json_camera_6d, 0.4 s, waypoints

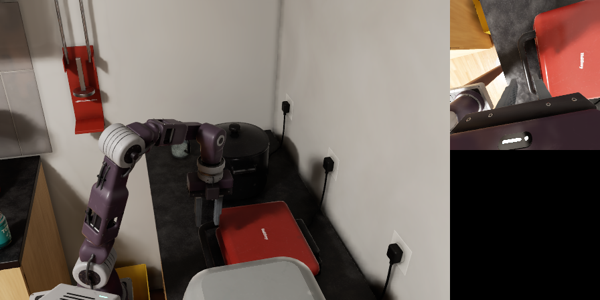R -47 188 1249, -7 86 51, 97 -6 23, 38. Camera 1936, 0 -85 -53
{"arm": {"position": [-0.047, 0.188, 1.249], "rotation": [-0.225, -0.513, 0.828, 0.972, -0.058, 0.228], "gripper": 0.038}}

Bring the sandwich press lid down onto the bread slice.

{"done": true}
